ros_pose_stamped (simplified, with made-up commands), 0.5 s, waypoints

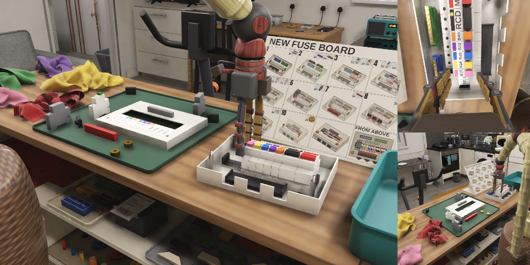R 632 -248 78, 0 -1 -100, -93 -37 0, 60. Base. Camera 24 -811 480, 58 70 -42, 77 -63 0
pose: {position: {x: 0.6321, y: -0.2478, z: 0.0783}, orientation: {x: 0.828, y: -0.560, z: 0.002, w: 0.004}}
gripper: {position: 0.0600}
base: {forward: 0.0000, left: 0.0000, turn_left: 0.000}

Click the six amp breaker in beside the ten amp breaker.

pose: {position: {x: 0.5924, y: -0.0499, z: 0.1008}, orientation: {x: 0.835, y: -0.551, z: -0.001, w: 0.003}}
gripper: {position: 0.0605}
base: {forward: -0.0001, left: 0.0002, turn_left: 0.000}
